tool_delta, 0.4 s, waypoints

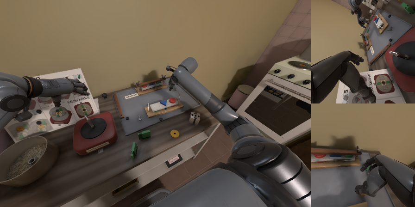R 105 422 597, -28 96 -2, 15 6 99, 29, tips 17 15 124, 26 78 125, 6 43 75, -13 40 66. L -371 312 353, -30 86 42, -73 8 -67, 96, tips 17 13 122, 29 -106 123, 6 -107 125, -18 -107 121. Base. Camera 509, 0 70 71, 100 0 0

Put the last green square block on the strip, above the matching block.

R478600522490498530499t499500500i500500500m500500500r500500500 L500500500t500500500i500500500m500500500r500500500 B500500500
